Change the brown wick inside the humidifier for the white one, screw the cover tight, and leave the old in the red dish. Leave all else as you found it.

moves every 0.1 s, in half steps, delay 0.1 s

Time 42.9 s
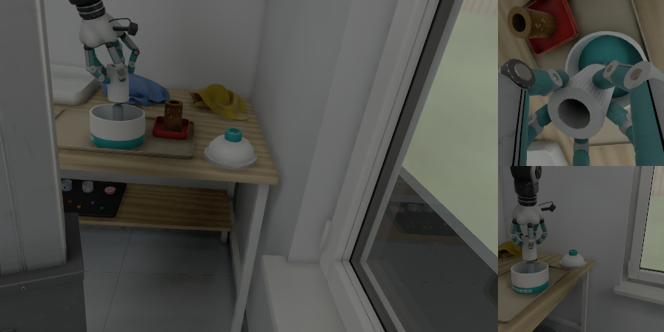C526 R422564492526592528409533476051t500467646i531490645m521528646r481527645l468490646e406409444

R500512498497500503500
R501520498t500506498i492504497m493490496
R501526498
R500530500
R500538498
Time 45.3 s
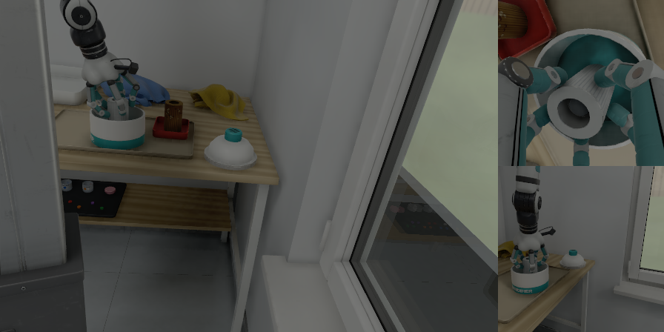C526 R422586492525593527408531475060t500462646i535489646m523531647r479530646l464489646e407428451

R501446498i508497501m504505500r495507501
R508436498499500502500
R516436498499502502500m501501500l498499500
R538448497497504505500
R557466496496506507500i501500500
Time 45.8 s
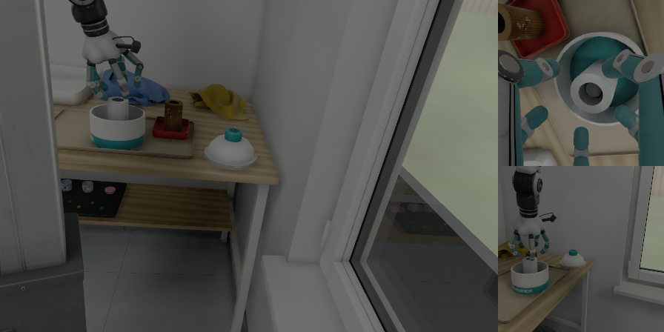C526 R423572492524593527408530476077t500454646i544486647m527538647r473538647l456486646e408416447

R570486499496508507500
R574498500496508507500
R572502499494508508500
R559502498496508507500
R549502496497506505500
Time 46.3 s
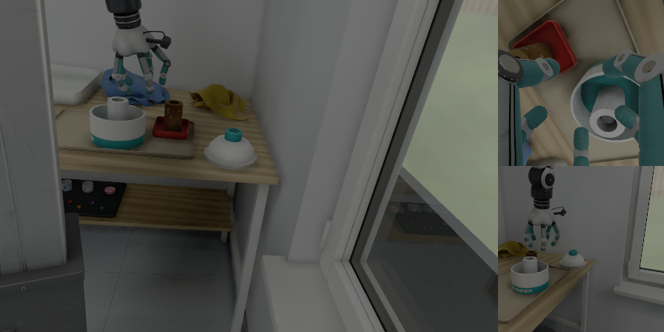C526 R443569492518596520404522482077t500454646i544486647m528538647r473538647l455486646e425413444

R542502496497504505500
R545500497497504505500
R547500499495506503500
R551502500495506505500
R555504497495506505500
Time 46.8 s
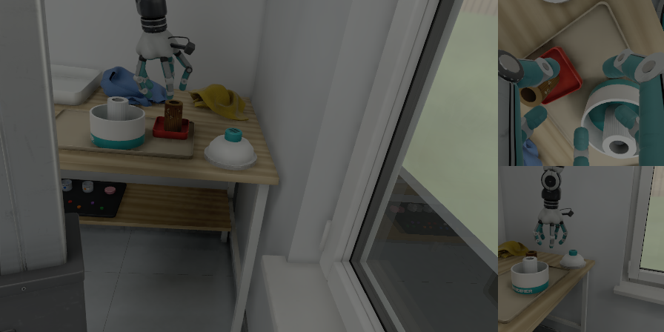C526 R454570491515597516403517486077t500454646i544486647m528538647r473538647l455486646e433415443

R557502496495506505500
R565502498496508507500
R586504499492510510500
R603504499490512511500
R609506498490512511500
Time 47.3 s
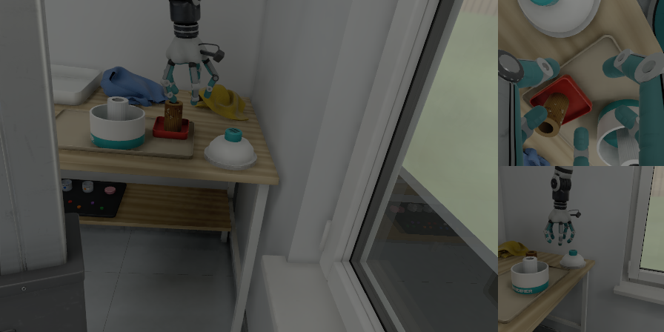C526 R472571491509599510401510492077t500454646i544486647m528538647r473538647l455486646e445420440

R604508497492512508500
R592516498492512508500
R573524496493508506500
R551532498495506503500
R529532499
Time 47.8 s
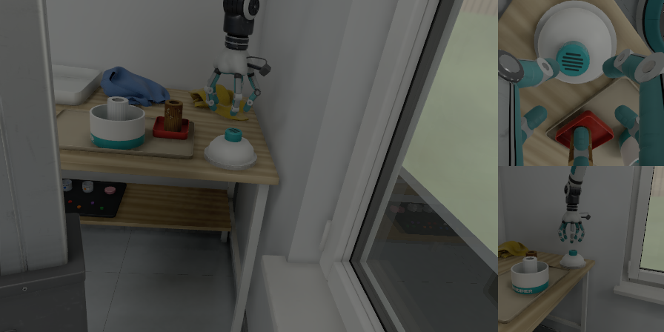C526 R500576490500600501400500503077t500454646i544486647m528538647r473538647l455486646e460439435

R512528497
R501518498
hold
hold
hold
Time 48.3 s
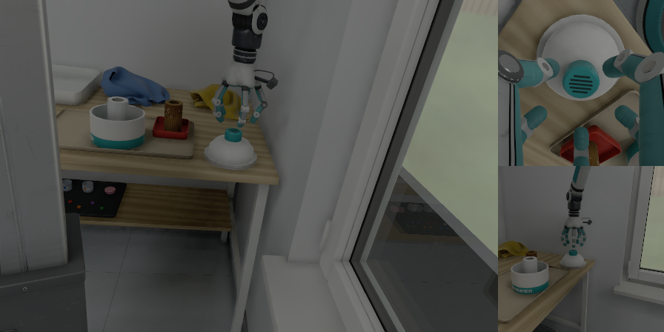C526 R503582491500600500400500504077t500454646i544486647m528538647r473538647l455486646e461445435

hold
hold
hold
R497496497
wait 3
R500512498t500502500i497501500m498498500r501497500l502500500
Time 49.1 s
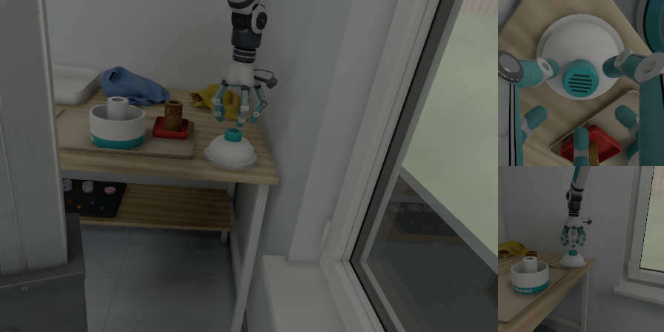C526 R502582490500600500400500504077t500454646i544486647m528538647r473538647l455486646e461444435

R500528498t500505500i494502500m496495500r504495500l505502500
R499542496t500508500i491503500m494492500r505492500l508503500
R501548498t500510500i490503500m494491500r507491500l510503500
R501542498t500511501i489503500m493491500r507490500l511503501
R500528498t500511501i489504500m493490500r507490500l511503501
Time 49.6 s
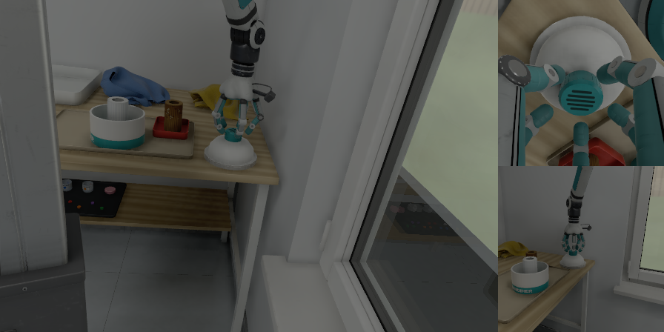C526 R503592490500600500400500504057t500463646i535489647m522530647r479530647l464488646e461453435

R498514499t500510500i490503500m496494500r503496500l511504500
Rt500505500i495502500m497496500r501498500l505502500
Rt500506498i493502497m495494497r505493497l507502497
Rt500515492i480506489m487481489r514481489l521506489
Rt500523487i470509481m481473480r520472480l531509480
Rt500520490i474508486m484477485r517476485l527508485
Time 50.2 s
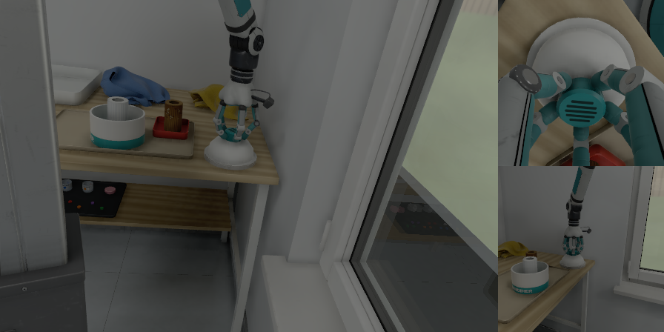C526 R503595491500600500400500504042t500471647i527492646m517524647r483524647l472491647e460458435

R499496496t500522488i471509482m482474482r519474481l530509482
R499486496t500523487i470510481m481473481r520472480l532509481
R500472498i469510481
R500450498t500524487m480473480l532509480
R500428498i469510480m480472480r520471479l533509480
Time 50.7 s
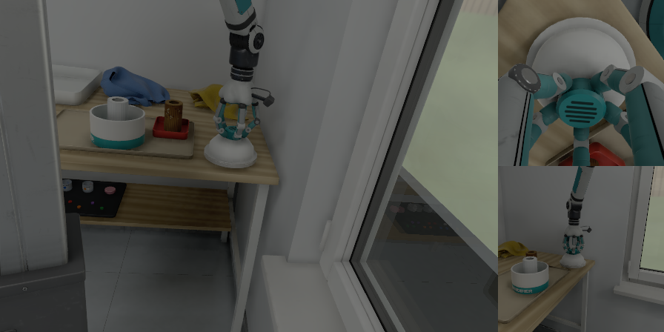C526 R503592490500600500400500504041t500472646i527492646m517523646r483524646l472492646e461455435

R500410498i468510480m480472479l533509479
R496402499
R483410498500494500500
R467426498499486502500
R442448498499476502500
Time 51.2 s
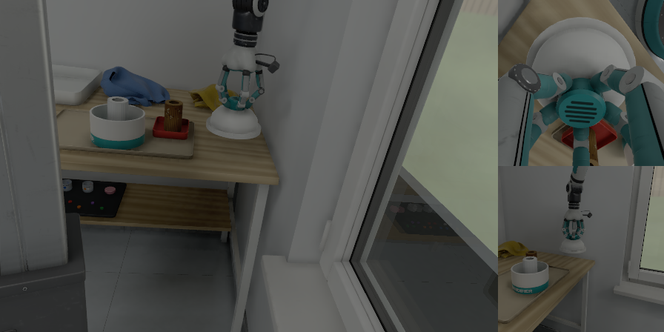C526 R501570490500600501400500502041t500472646i527492646m516523646r483523646l472492646e460432435

R421466499500466500500
R405480499500460500500
R397486501500456502500
R395490499500454502500
R394490498500454502500
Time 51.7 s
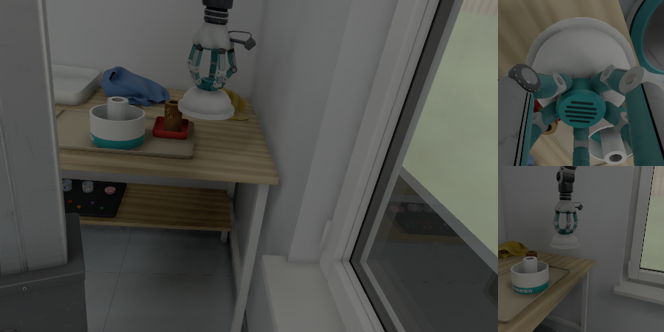C526 R476562491499600500406499466041t500472646i527492646m516523646r483523646l472492646e446416438

R394490498500456502500
R395490499500456502500
R395490499500456502500
R395490499501456504500
R397492499501456504500
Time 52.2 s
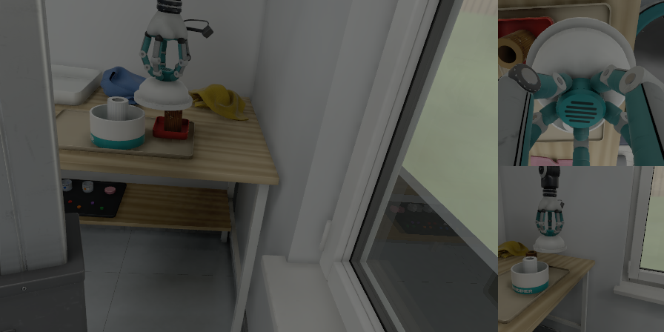C526 R447560492498600500429499430041t500472646i527492646m516523646r483523646l472492646e431409441

R401496498500458502500
R417506498500464502500
R437516497500472502500
R463526499502484501500
R483532498502492501500
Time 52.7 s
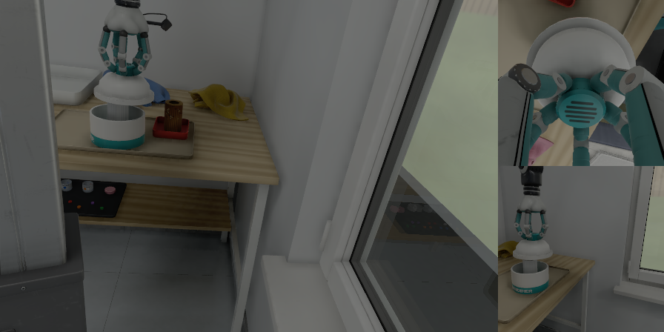C526 R425562492497600500456498410041t500472646i527492646m516523646r483523646l472492646e419410444

R495528497
R500518498500500500500
hold
R500500498
hold
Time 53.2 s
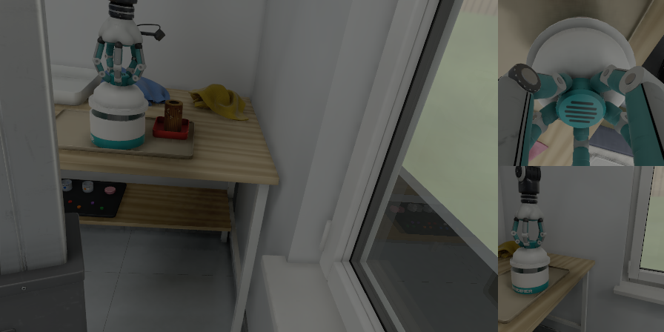C526 R424568492497600500458498409041t500472646i527492646m516523646r483523646l472492646e419414446

hold
R501504498500504502500
R503510497500506502500
R503514497
R500514498
R500512498
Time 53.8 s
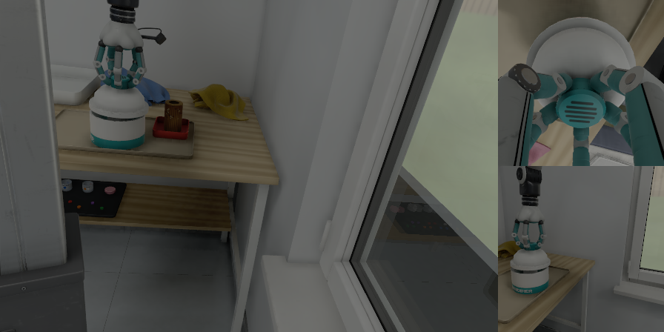C526 R424570492496600500455498411041t500472646i527492646m516523646r483523646l472492646e420416447

R499510496
R497504497
R494500500
R492500500501500498500
R491500498
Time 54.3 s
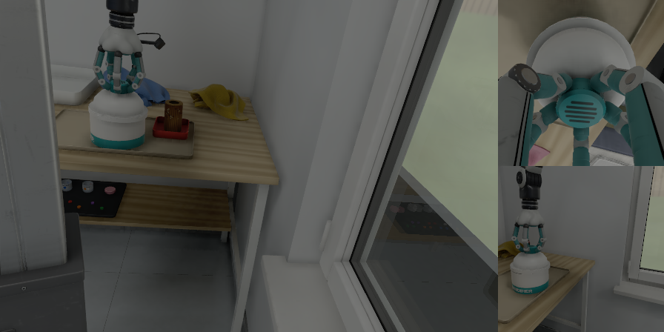C526 R423573492496600500455498410041t500472646i527492646m516523646r483523646l472492646e420418448

R493502498501500496500
R498502499501502496500i469511480l533508479
R498502499501500496500
hold
hold
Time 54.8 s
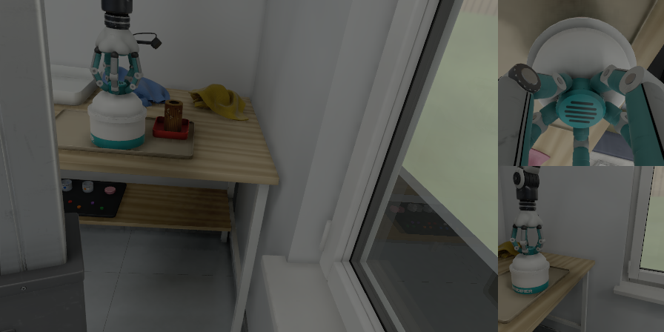C526 R422574492500600501455501410041t500472646i527492646m516523646r483523646l473491646e417419448

hold
R500500498500516500500
R501500498500538500500
R501502498500564500500
R500502498500588500500
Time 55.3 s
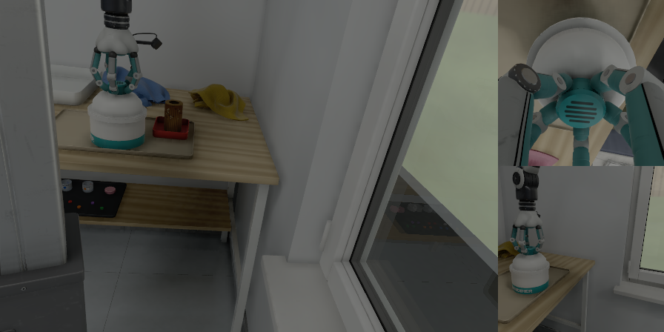C526 R422574492500600500439500421041t500472646i527492646m516523646r483523646l472491646e417419448

R500502498502600500500
R500502498502602500500
R500502498500602502500
R500502498500600502500
R500502498500600500500
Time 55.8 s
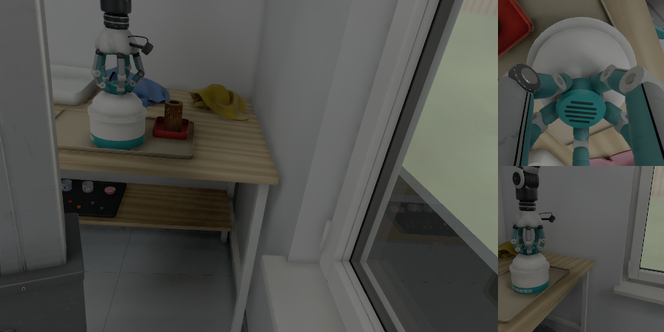C526 R422574492500600501400500492041t500472646i527492646m516523646r483523646l473491646e417419448

R500502498500602500500
R500502498502602500500
R500502498502602500500
R500502498500602502500i468510480r521471478l534509479
R502502500500602502500
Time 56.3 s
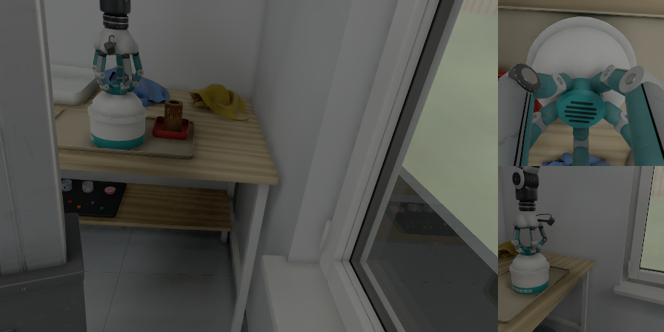C526 R422574492501600501436500577041t500472646i527492646m516523646r483523646l472491646e417419448

R502502500500602500500
R500502498502602500500
R500502498502602500500
R501502498500602502500
R502502500500604502500
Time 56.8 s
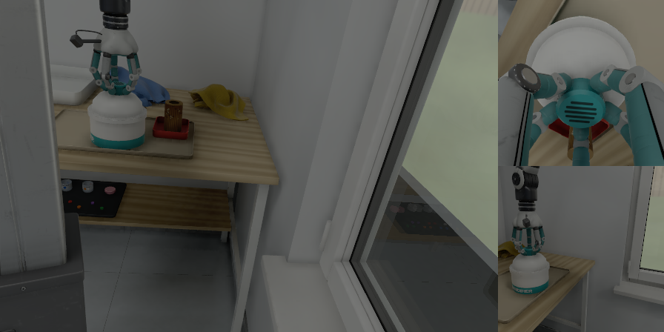C526 R422574492501600500526499596041t500472646i527492646m516523646r483523646l472491646e417419448

R501502498502606500500
R501502498502606500500
R501502498500606500500
R501502498500606500500
R501502498502606500500
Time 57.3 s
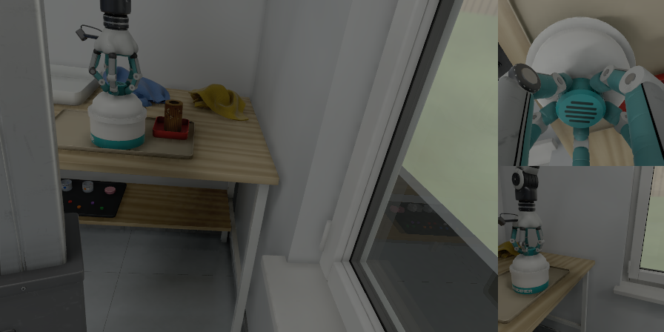C526 R422574492501600500595499531041t500472646i527492646m516523646r483523646l472491646e417420448

R501502498502608500500
R501502498502608500500
R501502498502606500500
R501502498500604502500
R501502498500604502500
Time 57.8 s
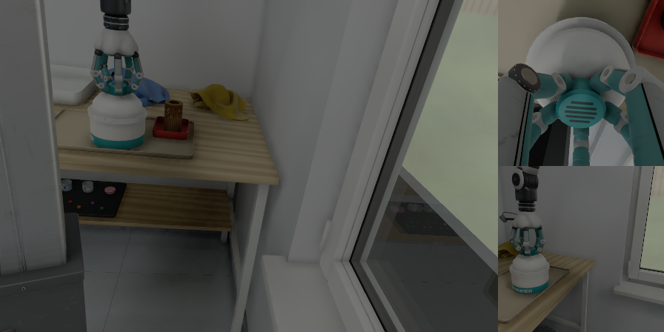C526 R422574492500600500571500429041t500472646i527492646m516523646r483523646l472492646e417420448

R501502498500594500500
R501502498502568500500
R501502498502540500500
R501502498500518500500
hold
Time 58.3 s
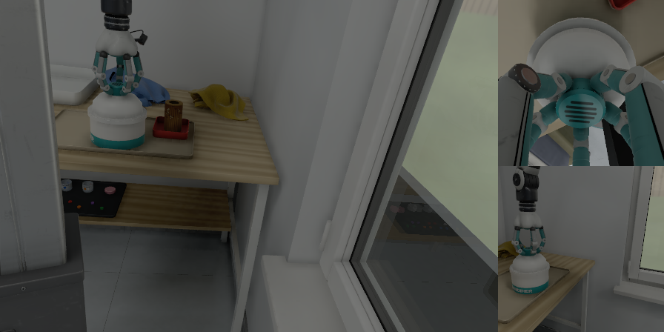C526 R422574492500600501516501401041t500472646i527492646m516523646r483523646l472492646e417420448

hold
R500498498t500515493i480507489m487482489r514481489l522505489
R501496498t500503499i496501499m497497499r503496499l504501499
R501496498t500499500i500500501m500501500r499500500l499500500
Ri501500500
Rt500500499m500500499r500500499
R500498498500498500500t500500499i500500499m500500499r500500499l500500499
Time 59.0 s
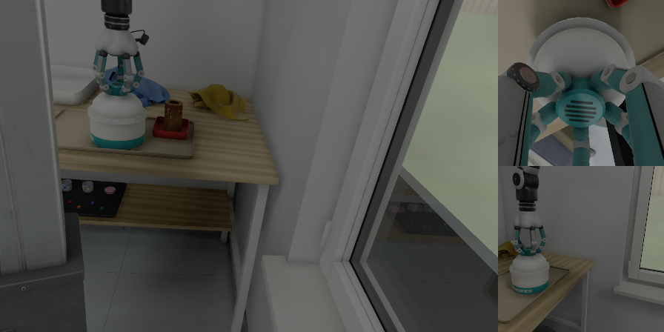C526 R422574492500600500514500401045t500470647i528491647m517525647r482525647l470491647e417419448

R500498498500486500500t500497499i503499499m502502499r499503499l497499499
R500496498500468500500t500494500i506498500m504504500r497504500l495498500
R500496498500440500500m504504500r497504500l496498500
R499498496500416498500r498502500
R501500498500402498500t500500501i501499500
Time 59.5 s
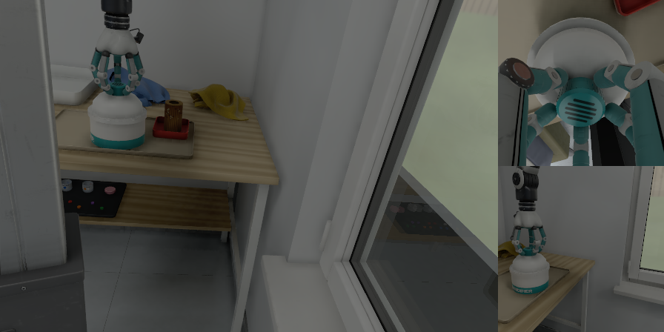C526 R422574492500600500546500411056t500464646i534490646m521529646r479529646l466489647e417419448

R501500498500396500500
R501498498500396500500t500501500
R500498498500396500500
R500498498500394500500
R500498498500394500500m500500501
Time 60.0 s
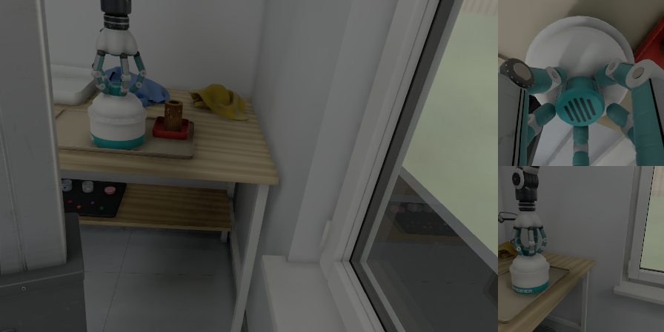C526 R422574492501600500599499489056t500465647i534489646m522530646r479529646l465489647e417419448

R500498498500396500500
R500498498500396500500
R501498498500394500500
R501498498500394500500
R500498498500396498500
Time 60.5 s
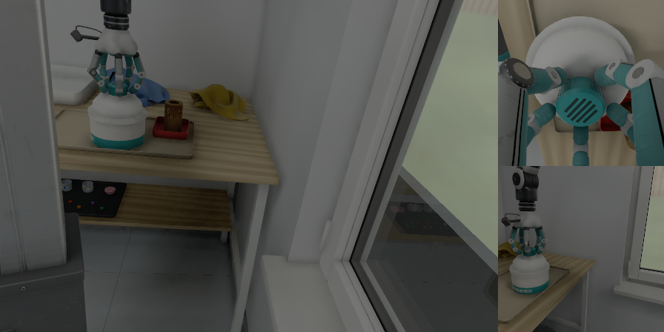C526 R422574492500600501570499571056t500465647i534489646m522530647r479529646l465489647e417419448

R500498498500396498500
R500498498500396500500
R500498498498398500500
R501498498500400500500
R500498498500400500500
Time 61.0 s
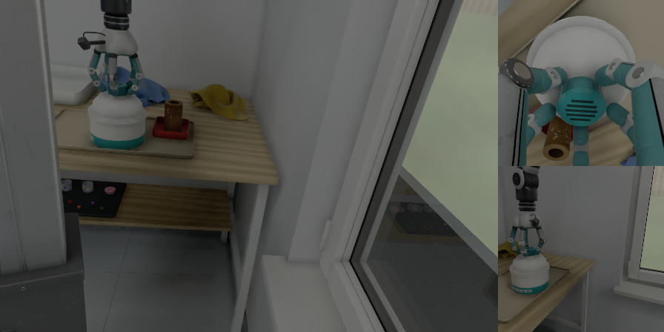C526 R422574492500600500470500596056t500465647i534489646m522530647r479529646l465489647e417419448

R499498496500402500500
R500498498500406500500
R501498498500426500500
R501498498500450500500
R500498498500472500500
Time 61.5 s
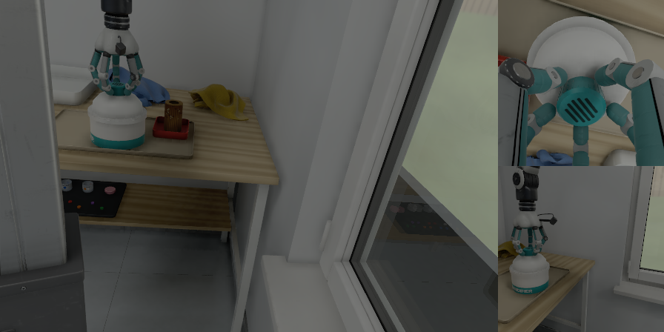C526 R422574492500600500412500548056t500465647i534489646m522530647r479529646l465489647e417419448

hold
hold
R500500498t500501500m499499500l501500500
R500502498t500504500i496501500m497496500r502497500l504501500
Rt500508500i493502500m495493499r504494500l507502500
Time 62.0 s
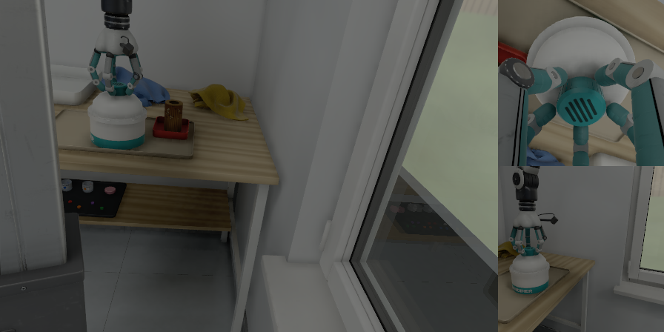C526 R422574492500600500407500537056t500465647i534489646m522530647r479529646l465489647e417419448

Ri490503500m494491499r506492500l510503500
Rt500505500i496502500m497496500r504495500l505502500
R501498498500502500500t500501500i499500500m500499500r501500500l501500500
R501500498500516500500t500512495i485505493m491487493r509488494l514505493
R500502498500536500500t500522488i472509483m482476483r517477484l528509483
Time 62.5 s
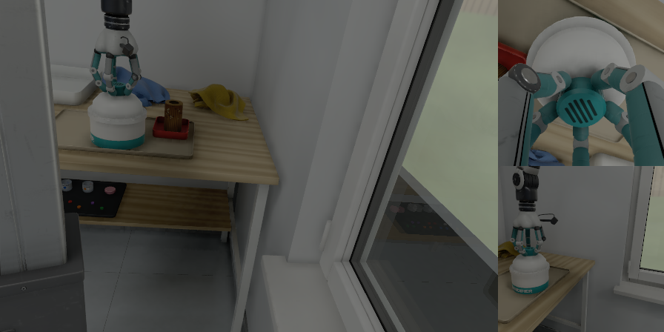C526 R422574492500600500408500539045t500470647i529490647m518525647r482525647l471491647e417420448

R500502498500564500500t500527484i465512477m477470476r521470477l534511477
R500502498500588500500
R500502498500598500500t500527484i465512476m477470475r521470476l534510477
R500502498500600500500l535510477
R500504498500602500500
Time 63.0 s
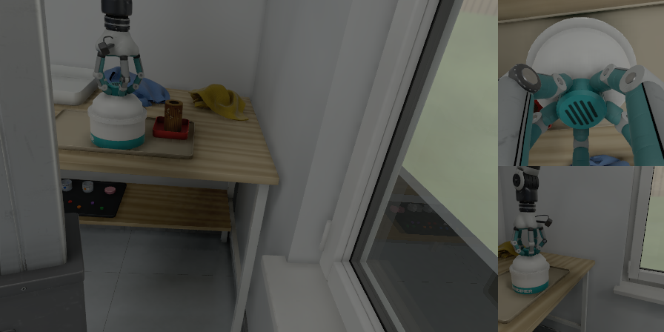C526 R422575492500600500449500586041t500472646i527491646m517523646r483523646l473492645e417420448

R500504498500602500500
R500504498500602500500
R500504498500602500500
R500504498500600500500
R501504498500600500500
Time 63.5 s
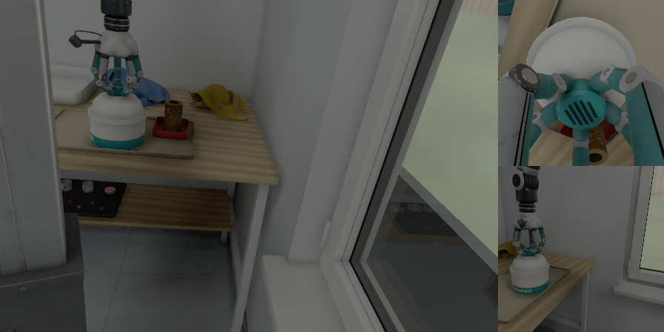C526 R422575492500600500550500587041t500472646i527491645m517523646r483523646l473491645e417420449

R501504498500602500500
R501504498500604500500
R501504498500606500500
R501504498500606500500
R501504498500606500500
